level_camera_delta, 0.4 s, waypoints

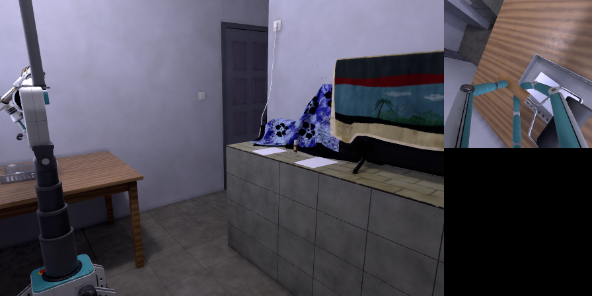R -1363 358 2087, 46 85 27, -74 53 -42, 30, tips 0 -33 200, 14 5 201, -15 5 201. Base. Camera 1403, 0 22 97, 100 2 0

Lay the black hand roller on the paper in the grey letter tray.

R500500501500500501485t500503500i480495493m520494494 B526506534
